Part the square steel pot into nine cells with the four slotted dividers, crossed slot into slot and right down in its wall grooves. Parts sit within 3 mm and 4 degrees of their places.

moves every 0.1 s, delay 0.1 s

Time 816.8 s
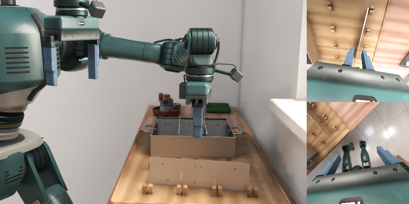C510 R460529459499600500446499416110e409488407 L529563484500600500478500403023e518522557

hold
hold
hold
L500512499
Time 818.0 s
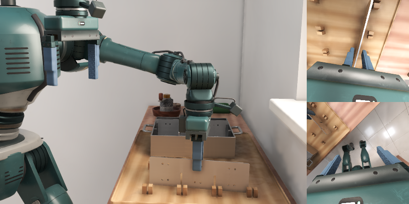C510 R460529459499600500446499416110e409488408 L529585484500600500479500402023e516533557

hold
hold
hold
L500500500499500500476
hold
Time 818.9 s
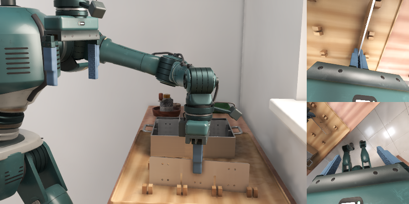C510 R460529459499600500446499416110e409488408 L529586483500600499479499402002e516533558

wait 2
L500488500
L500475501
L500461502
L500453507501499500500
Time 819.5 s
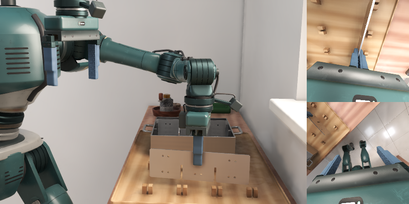C510 R460529459499600500446499416110e409488408 L529576484500600499479499402002e517529558

L501452518e506477515
L502460531500498500500e506482528
L503475544e504491541
L503489552500498501500e502490549
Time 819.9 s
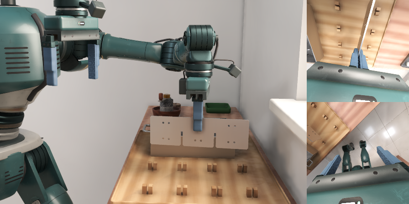C510 R460529459499600500446499416110e409487407 L530560496501600499481499402002e519522569

L503497556501497501500e498490556
L503501556501497501500e493495556
L502503556500497500500e488498555
L502503557500497500500
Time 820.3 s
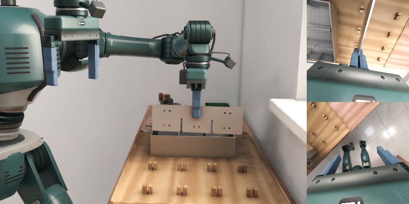C510 R460529459499600500446499416110e409488407 L531559520500600499486499401002e517520593

L503503557501497501500
L503502556501497501500
L503502555500497500500
L503502553500497500500
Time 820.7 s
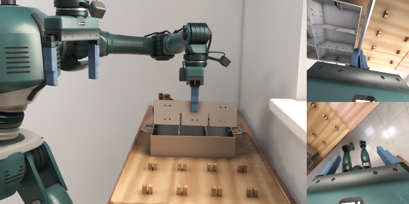C510 R460529459499600500446499416110e409488407 L532561545500600499490499401002e507518614

L503503545
L502503535501498500500
L501505523
L500506513
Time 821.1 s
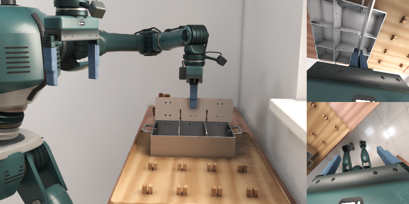C510 R460529459499600500446499416110e409488407 L533562560500600500493500400002e498516626

L500504506
hold
hold
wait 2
L499506499
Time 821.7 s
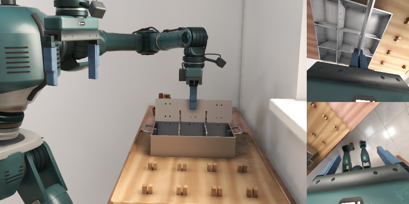C510 R460529459499600500446499416110e409488407 L533563562500600500493500400002e497516627

L498511499
L499513500
L499512500
L500511500
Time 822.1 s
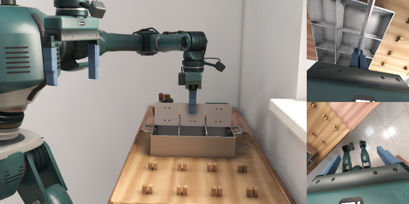C510 R460529459499600500446499416110e409488407 L533568562500600500493500400002e496516627

L500511500
L500514500
L499517500
L500520500
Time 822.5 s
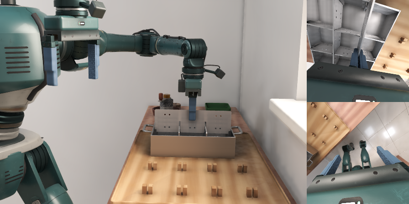C510 R460529459499600500446499416110e409488407 L533574562500600500493500400002e496517627

L500520500
L499518500
L500514500
L500510500
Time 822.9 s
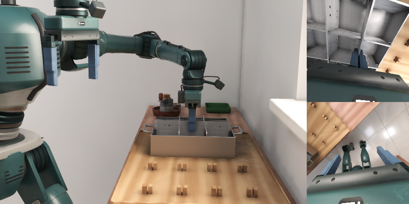C510 R460529459499600500446499416110e409488407 L533582562500600500493500400002e497519627

L500507500
L500504500
hold
hold
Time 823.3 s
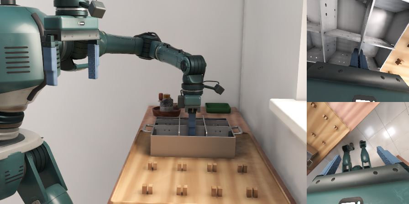C510 R460529459499600500446499416110e409487407 L533584562501600500493500400002e497519626

L500500500500500500500
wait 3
L500500500500500500512
hold
hold
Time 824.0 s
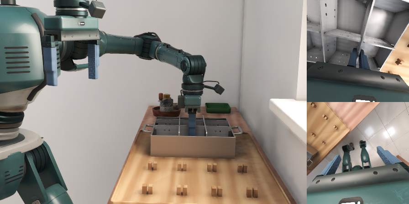C510 R460529459499600500446499416110e409488407 L533584562501600500493500400014e497519626

hold
hold
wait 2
L500491500500500501515
L499479500
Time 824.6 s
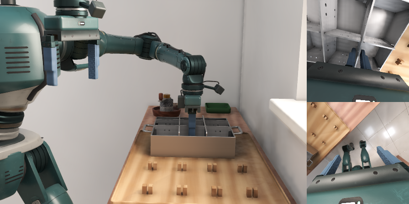C510 R460529459499600500446499416110e409488407 L533583562500600500493500400015e497519626

L499464500
L498454500500500500540
L491450498500500500540
L484451496
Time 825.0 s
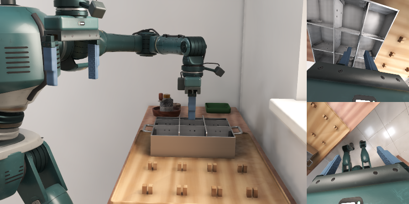C510 R460529459499600500446499416110e409488407 L531565561500600500493500400047e496516627

L479457495
L477465494
L481476495
L488484497
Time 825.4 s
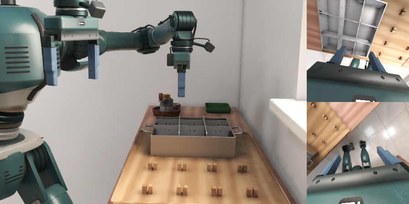C510 R460529459499600500446499416110e409488407 L522549559500600500493500400069e497514627

L494493499
L498498499
hold
hold
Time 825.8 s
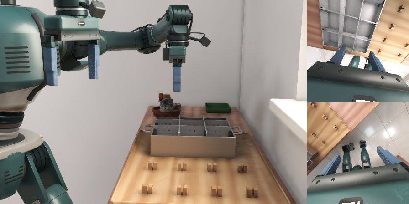C510 R460529459499600500446499416110e409488407 L520547559500600500493500400069e497514627

hold
hold
hold
hold
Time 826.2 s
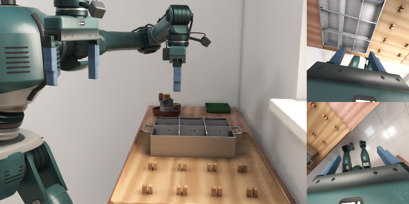C510 R460529459499600500446499416110e409488407 L520547559500600500493500400069e497514627

hold
hold
hold
hold
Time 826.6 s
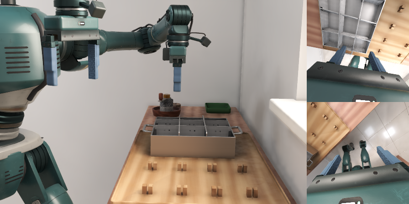C510 R460529459499600500446499416110e409488407 L520547559500600500493500400069e497514627

done
